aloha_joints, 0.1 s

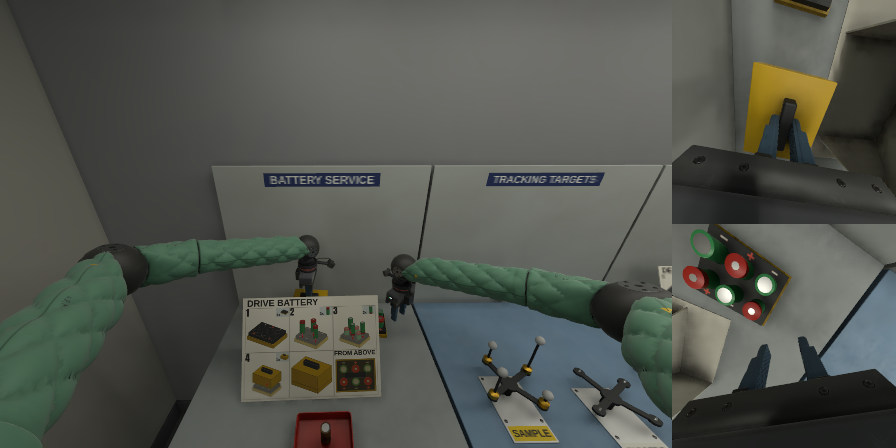R joints 81 30 -101 81 -96 74 5, 887 -131 107, 0 -1 -100, 74 -67 1, 40. L joints 84 37 -99 83 86 -77 -40, 895 206 155, 0 0 -100, -100 -5 0, 15. Torso joints 845. Base. Camera 161 13 789, 91 11 -41, 12 -99 0
[1.461, 0.638, -1.724, 1.447, 1.496, -1.338, -0.696, 0.14, 1.419, 0.531, -1.755, 1.412, -1.676, 1.292, 0.079, 0.36, 0.845, 0.000, 0.000, 0.000]

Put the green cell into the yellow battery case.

[1.466, 0.563, -1.720, 1.426, 1.499, -1.348, -0.643, 0.00, 1.422, 0.606, -1.758, 1.441, -1.674, 1.286, 0.033, 0.36, 0.844, 0.000, 0.000, 0.000]
